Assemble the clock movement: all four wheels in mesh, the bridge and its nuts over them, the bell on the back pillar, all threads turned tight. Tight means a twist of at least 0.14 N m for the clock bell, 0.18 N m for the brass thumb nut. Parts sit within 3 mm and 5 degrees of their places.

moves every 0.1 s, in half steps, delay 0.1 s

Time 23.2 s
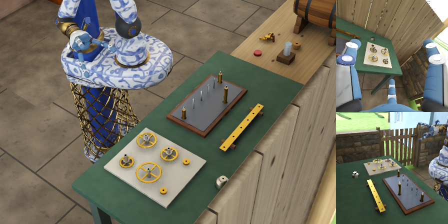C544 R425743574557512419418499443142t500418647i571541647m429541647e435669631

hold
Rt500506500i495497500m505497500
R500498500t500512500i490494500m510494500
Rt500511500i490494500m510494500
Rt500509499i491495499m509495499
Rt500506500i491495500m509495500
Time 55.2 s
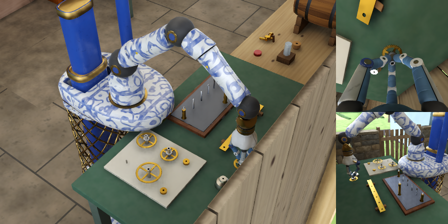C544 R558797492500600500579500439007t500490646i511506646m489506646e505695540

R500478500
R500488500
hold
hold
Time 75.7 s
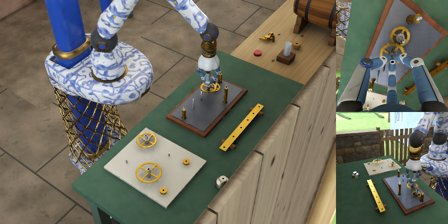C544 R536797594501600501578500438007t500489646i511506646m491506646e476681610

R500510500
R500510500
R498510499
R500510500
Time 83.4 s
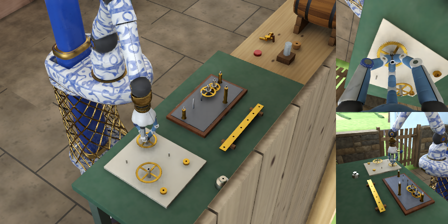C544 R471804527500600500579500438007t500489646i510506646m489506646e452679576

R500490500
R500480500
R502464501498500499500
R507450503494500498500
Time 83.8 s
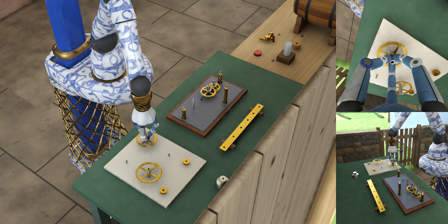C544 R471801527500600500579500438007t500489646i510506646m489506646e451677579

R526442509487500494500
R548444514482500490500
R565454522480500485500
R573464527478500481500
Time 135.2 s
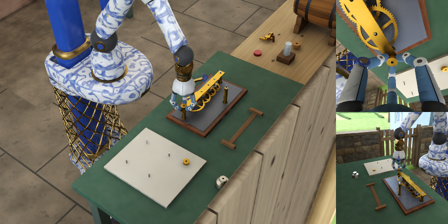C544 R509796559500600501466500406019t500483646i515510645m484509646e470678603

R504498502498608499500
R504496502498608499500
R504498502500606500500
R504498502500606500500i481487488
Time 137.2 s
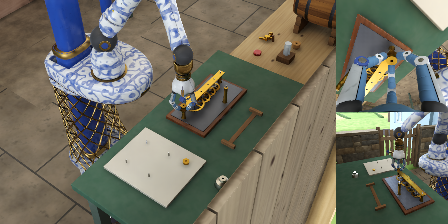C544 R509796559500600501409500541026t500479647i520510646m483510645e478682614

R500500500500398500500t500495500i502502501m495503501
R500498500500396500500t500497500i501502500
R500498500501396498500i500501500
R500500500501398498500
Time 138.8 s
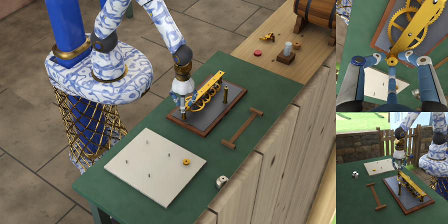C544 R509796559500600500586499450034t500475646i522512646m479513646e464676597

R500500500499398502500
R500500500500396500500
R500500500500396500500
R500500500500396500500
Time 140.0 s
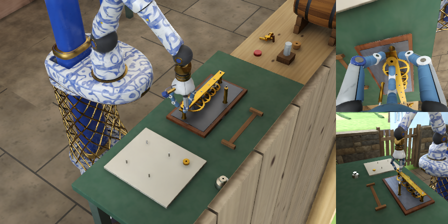C544 R509796559500600500466500594034t500475646i522512646m479513646e456676584

R500502500500442500500
R500502500500468500500
hold
hold
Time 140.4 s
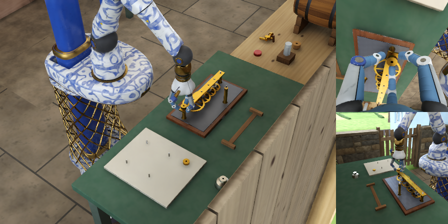C544 R508797559500600500442500581034t500475646i522512646m479513646e456677583

hold
Rt500505500i496498500m504498500
R499500502500502500500
Rt500505500i496498500m504497500
R500500500500504500500t500505500i496498500m504497500
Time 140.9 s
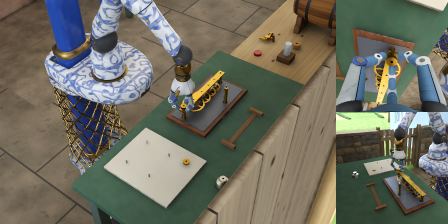C544 R508797559500600500442500582028t500478646i520511646m481511646e456677583

R500500500500508500500t500499500i496498500m504497500
R500500500500512500500t500499500i496498500m504498500
R497500501500526500500t500505498i496498498m504498498
R500500500500546500500t500512495i488493493m512493493
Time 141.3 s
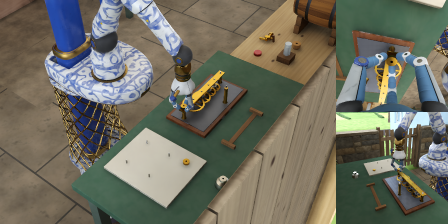C544 R508797559500600500449500586023t500479647i517509647m484509647e456676584

R500500500502568501500t500518492i481490488m520488487
R500500500502588501500t500518492i479489488m520488487
R500498500500600500500i480490488
R499498502500606500500t500517492
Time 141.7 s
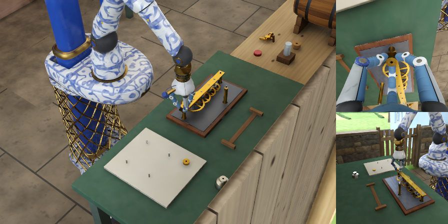C544 R509797559500600500503500600019t500482646i515508646m485509646e458676587

R499498502500608500500m520487487
R500498500500608500500
R499498502500608500500
R499498502502608501500
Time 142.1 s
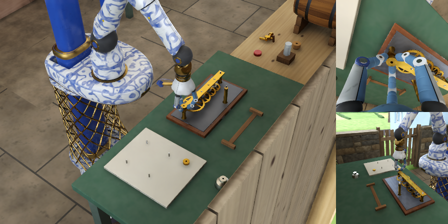C544 R509797559500600500575500567019t500482646i515508646m485509646e461676591

R499498502502606501500
R499498502500608500500
R499498502500608500500
R499498502500608500500
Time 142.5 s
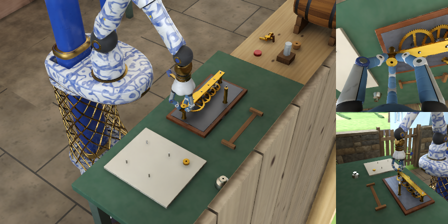C544 R509797559500600500600500492019t500482646i515509646m485509646e463676594

R497498501500608500500
R499500502500608500500
R499500502500608500500e516504522
R499498502500608500500
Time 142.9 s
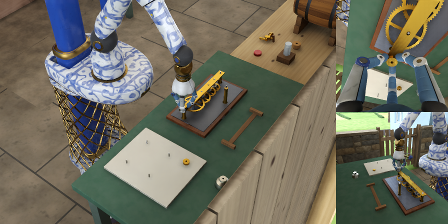C544 R509797559500600500570500428019t500482646i515509646m485510646e466676597

R499498502500608500500
R499500502500606500500
R499500502500608500500
R499500502500608500500
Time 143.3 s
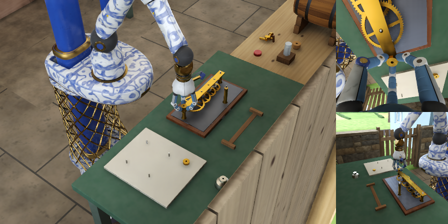C544 R509797559499600500496500400019t500483646i515509646m485510646e469677601

R499500502500608500500
R499500502500608500500i479490488
R499500502500608500500e522510529
R499500502500608500500
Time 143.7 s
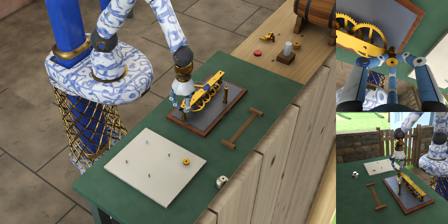C544 R509797559500600501425500434019t500483646i516509646m486510646e472679606

R499500502499608502500
R497500501499608502500
R497500501499608502500
R497500501500608500500
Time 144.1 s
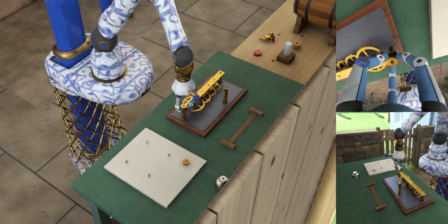C544 R509797559500600500402500520019t500482646i515509646m486510646e479682613

R499500502500608500500
R497500501499600502500
R499500502499562502500
R499500502500522500500t500517491i479491488m519488488
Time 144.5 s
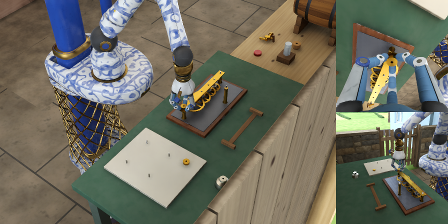C544 R509797559500600500442500581019t500482646i515509646m485510646e483686619

hold
hold
R499498502499494502500t500509496i489495495m510494495
R499496502499488502500t500499500i500499500m501500500
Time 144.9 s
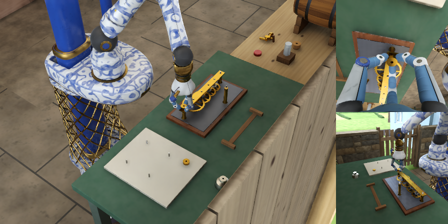C544 R509797559501600500446500584019t500482646i515509646m485510646e483686619

R500496500500470500500i501500500m500501500
R500494500502448501500t500499500i501501500m499501500
R498494499502424501500t500499499i501501499m499501499
R498498499500406500500t500498499i502501499m498501499
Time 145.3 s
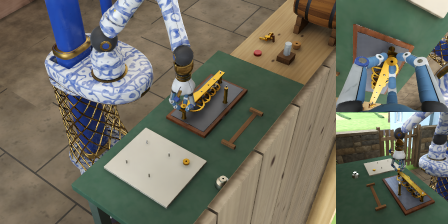C544 R509796559500600500423499564024t500479647i517511646m483510647e480684616

R500500500501398498500t500495500i505502500m495503500
R500498500501396498500
R500498500500396500500m497501501
R500500500500398500500t500499500
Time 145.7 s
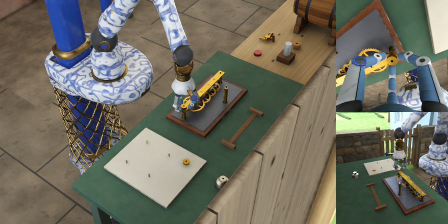C544 R509796559500600500400500493033t500475647i521513646m479513646e475680610

R500500500500398500500m499500500
R499500497500398500500
R500498500500396500500
R500498500500398500500
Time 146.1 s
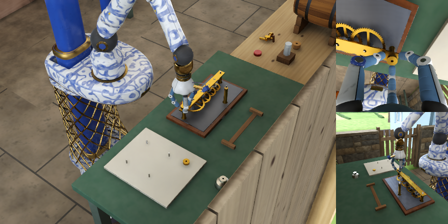C544 R509796559500600500434500425035t500474646i522513646m478513646e471678605

R500500500500398500500
R500500500502396501500
R500500500502396501500
R500500500500398500500
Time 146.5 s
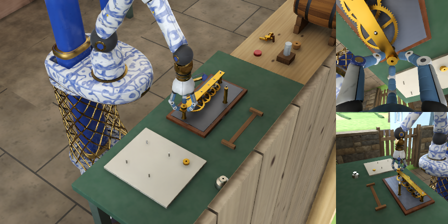C544 R509796559499600500497500400035t500474646i522513646m478513646e468677601

R500500500500398500500e490496487
R500500500500396500500
R500500500500398500500
R498498499500398500500
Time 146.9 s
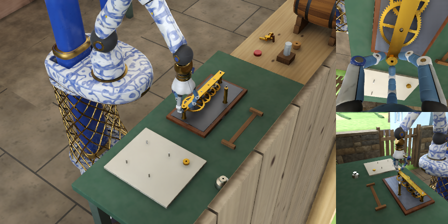C544 R509796559500600499575500434035t500474646i522513646m478513646e465676597

R498498499502396501500
R500500500502396501500
R500500500500396500500
R500500500500396500500
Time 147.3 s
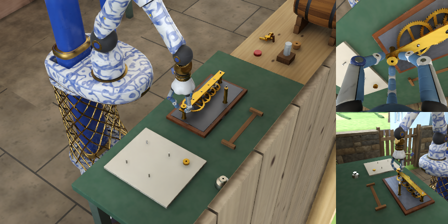C544 R509796559500600500600500496035t500474646i522513646m478513646e463676594

R500500500500396500500
R500500500500396500500
R500500500500398500500
R498500499500398500500
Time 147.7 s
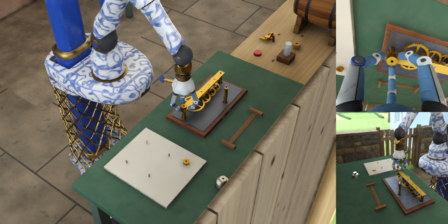C544 R509796559500600500566500575035t500474646i522513646m478513646e460676589

R500500500500398500500e491500490
R500500500500396500500
R500500500500396500500
R498502499500402500500
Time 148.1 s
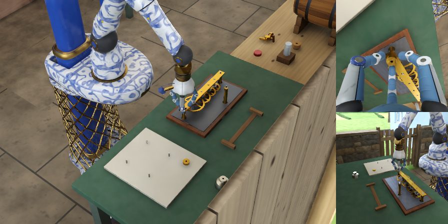C544 R509796559500600500495500600035t500474646i522513646m478513646e457676586

R500502500501418498500
R500502500501440498500
R500502500500468500500
hold
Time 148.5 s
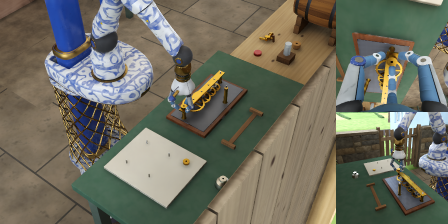C544 R508797559500600501446500584035t500474646i522513646m478513646e456677583

hold
hold
Rt500503500i498499500m502499500
R499498502500502500500t500505500i496498500m504498500
hold
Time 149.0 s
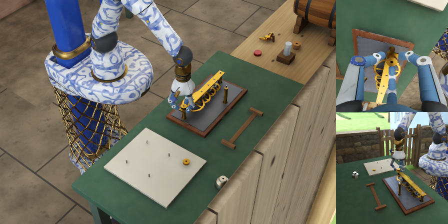C544 R508797559500600500442500582032t500476646i521512646m479512646e456677583

R498500499500504500500t500505500i496498500m504497500
R498500499500508500500t500505500i496497500m504497500
R500500500500512500500t500499500m504497500
R499500502500526500500t500499500i496497500m500499500
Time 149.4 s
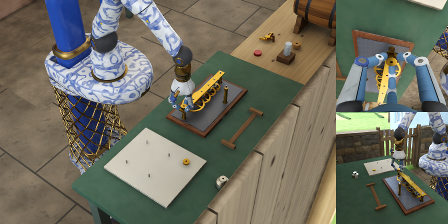C544 R508797559500600500446500584023t500480647i516510647m483510647e456676583

R500500500500546500500t500505498i496498498m504497498
R500500500500568500500t500513495i489494494m512493494
R500500500500588500500t500516493i485493491m515490491
R500500500500602500500i484492491m516489490
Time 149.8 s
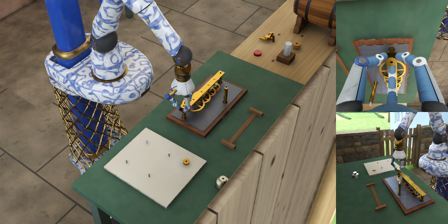C544 R508797559500600500484500599021t500481647i515508646m484510647e458676586

R500500500500606500500t500516493i483492490m518487489
R500500500500606500500t500517492i481491489m519486488
R500498500500608500500t500518491i480490488m520485487
R500498500502608501500
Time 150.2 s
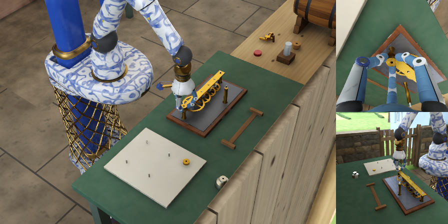C544 R508797559500600500559500581019t500482646i515508646m485510646e460676590

R500500500502608501500
R500500500500606500500
R500498500500608500500
R500500500500610500500e516502524
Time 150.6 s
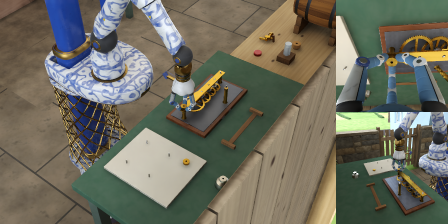C544 R509797559500600500599500512019t500482646i514509646m484509646e463676593

R498500499500608500500
R498500499500606500500
R498500499500608500500
R498500499500608500500
